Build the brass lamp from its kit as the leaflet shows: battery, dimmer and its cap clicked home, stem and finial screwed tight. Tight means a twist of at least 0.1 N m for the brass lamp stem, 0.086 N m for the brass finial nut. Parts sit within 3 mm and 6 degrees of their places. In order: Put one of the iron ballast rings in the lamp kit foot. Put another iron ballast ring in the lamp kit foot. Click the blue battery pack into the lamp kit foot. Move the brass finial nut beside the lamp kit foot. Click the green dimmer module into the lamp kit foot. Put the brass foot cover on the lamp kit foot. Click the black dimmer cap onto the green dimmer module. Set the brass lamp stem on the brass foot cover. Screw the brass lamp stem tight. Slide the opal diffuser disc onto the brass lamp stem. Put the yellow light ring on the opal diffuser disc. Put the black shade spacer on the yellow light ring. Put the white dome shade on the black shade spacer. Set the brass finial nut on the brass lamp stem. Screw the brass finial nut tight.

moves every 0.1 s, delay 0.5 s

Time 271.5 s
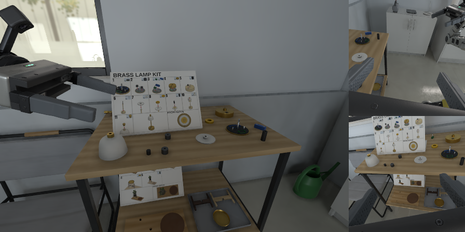C522 R569522290454537581587500550110e625566240 L471518314594532512510509401110e398563278 E496522

hold
R504506497497499498500
R511515491493499496500
R519526485489498494500
R525534481486498491500e494515490
R526536480485497490500e496513479
R524532480485497491500e497509474
R519526483487498493500e498505476
R515520487490499494500e498503479
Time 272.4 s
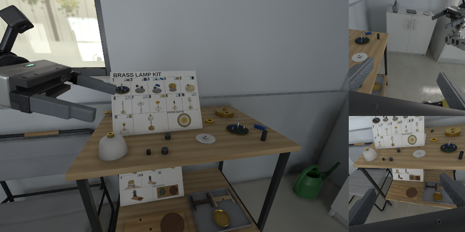C522 R572526287455544577586500551110e625567240 L471518314594532512510509401110e398563278 E496522

R510514492494499496500e498502486
hold
hold
hold
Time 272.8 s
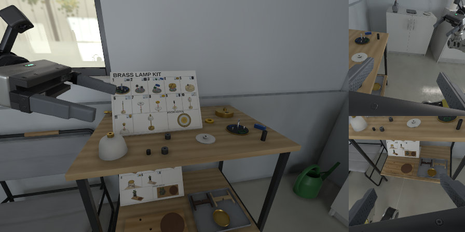C522 R583541278459566563584500555110e622574231 L471518314594532512510509401110e398563278 E496522

hold
Re501498495
Re501496488
Re501495484
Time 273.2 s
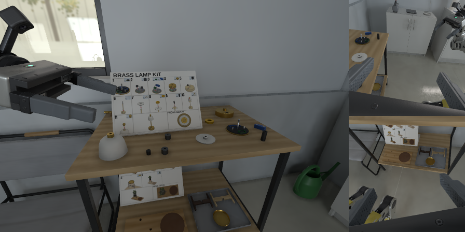C522 R585545276460570559583500556110e622575227 L471518314594532512510509401110e398563278 E496522

Re500494483
Re500495486
hold
hold
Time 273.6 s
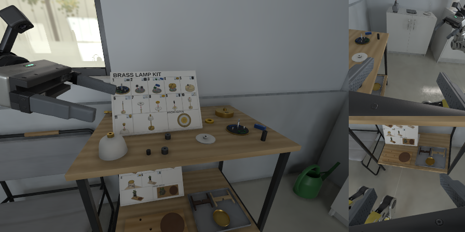C522 R585544276461571559583500556110e622574226 L471518314594532512510509401110e398563278 E496522

hold
R501499500 L500499500
R501494500e500494499 L500494500e500494500
R500487500e499486499 L500487500e500487499
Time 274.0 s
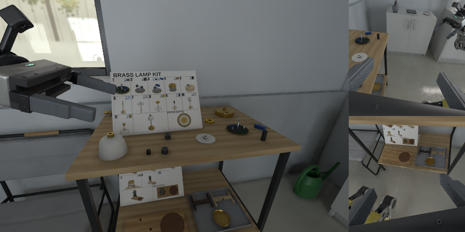C522 R585544276461571559583500556110e622572220 L471518314594532512510509401110e398563278 E496522

R499481500e499480499 L500480500e500480499
R500476500e501476501 L500476500e500476501
R500474500e503474503 L500474500e500475502
R500477500e502476502 L500477500e500477501
R500479500e501479501 L500479500e500480500
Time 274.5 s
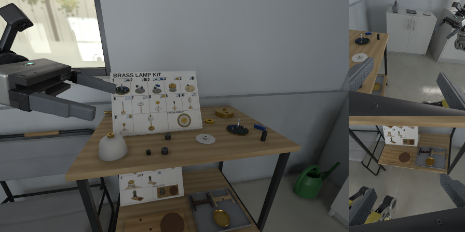C522 R586544276461570559583500556110e622572219 L471518314594532512510509401110e398563278 E496522

R500481500e500481500 L500481500e500481500
R500481500e500481500 L500481500e500481500
R500482500e499482499 L500482500e500482499
R500480500e500480500 L500480500e500480500
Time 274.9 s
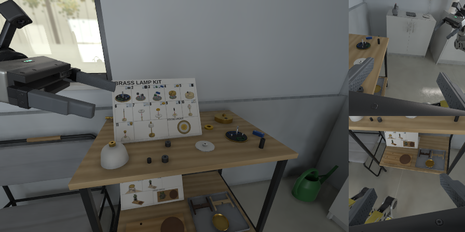C522 R585543276461571559583500555110e623572220 L471516313594532512510509401110e398563278 E496522

R500481500e500480500 L500481500e500481500
R500481500e500481500 L500481500e500481500
R500482500e499481500 L500482500e500481499
R500482500e499482499 L500482500e500482499
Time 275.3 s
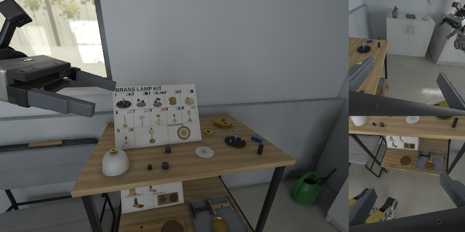C522 R586543276461570559583500556110e623571220 L471516313594532512510509401110e398562278 E496522

R500486500e497485498 L500486500e500485498
R500492500e497491497 L500492500e500490498
Re498497499 L500497500
hold
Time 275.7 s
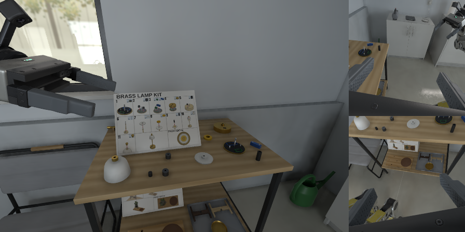C522 R586543276461570559583500556110e623571220 L471516313594532512510509401110e398563278 E496522

hold
hold
B500500499
B500500492
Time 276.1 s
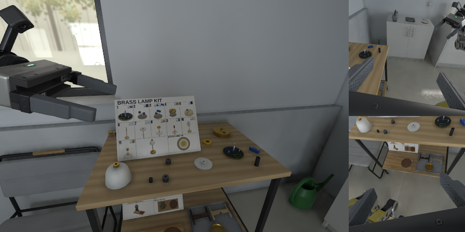C522 R585545276461570559583500556110e622572219 L471518314594532512510509401110e398563278 E496522

B500500480
B500500466
R501500499500501500500 L501500500 B500500453
B500500442
B500500434
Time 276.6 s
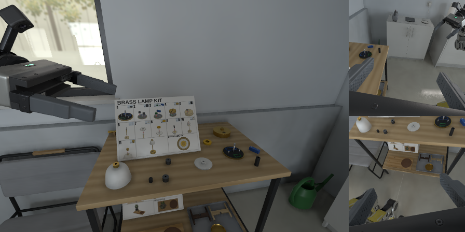C522 R585545276461571559583500556110e622572219 L471518313594532512510509401110e398563278 E496522

B500500428
B500500425
L501500500 B500500423
B500500425
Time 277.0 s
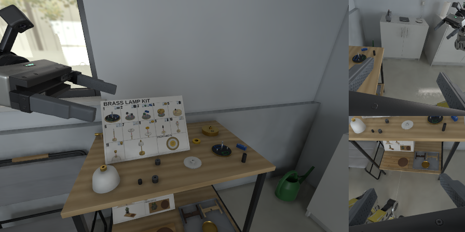C522 R586544276461571559584500555110e622572216 L471518314594532512510509401110e400563280 E496522

B500500429
L499499500 B500500436
B500500445
B500500457
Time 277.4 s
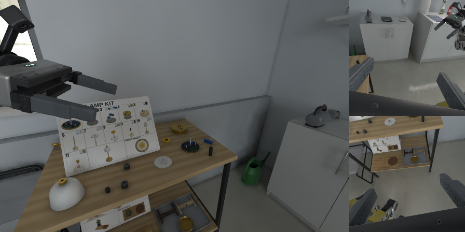C522 R586544276461570559584500555110e622572219 L471518314594532512510509401110e398563278 E496522

B500500469
L499500500 B500500482
B502500494
R499500501 L499500500 B509500500
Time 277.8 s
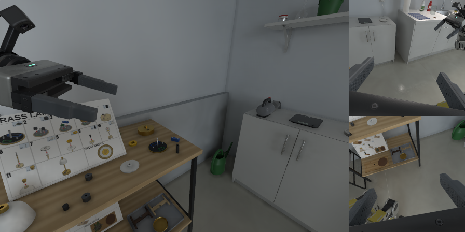C522 R586544276461570559584500555110e622572219 L471518314594532512510509401110e398563278 E496522

B521500501
B533500500
R500500502 B544500500
B552500500
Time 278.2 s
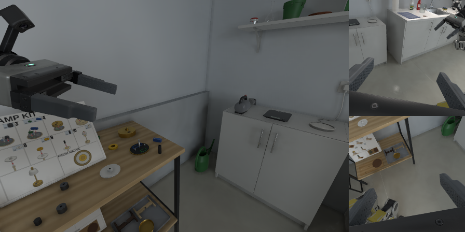C522 R586544276461570559584500555110e622572220 L471518314594532512510509401110e398563278 E496522

B559500500
B564500500
B567500500
B567500500
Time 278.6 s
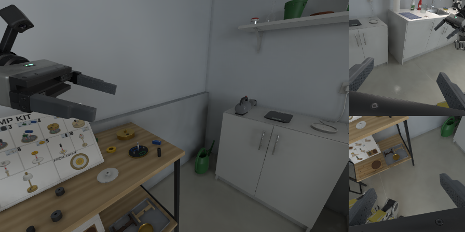C522 R585544276461570559584500555110e622572222 L471518314594532512510509401110e398563280 E496522

B565500500
B561500500
B556500500
B548500500
